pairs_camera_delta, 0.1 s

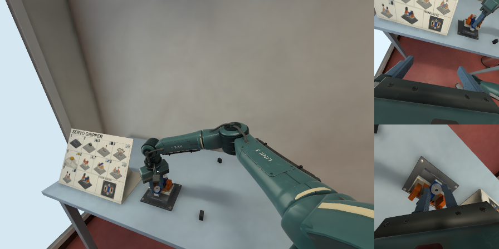R -136 281 559, 0 92 38, -83 21 -51, 31. L -433 298 275, 21 36 91, 96 11 -27, 110. Base. Camera 1362, 0 -92 -39

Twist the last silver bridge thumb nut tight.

R: position x=+0 y=+0 z=+0 rotation rx=+0.1 ry=+0.0 rz=+0.0 grip=-18 | L: position x=+0 y=+0 z=+0 | base forward=+0 left=+0 turn_left=+0.0
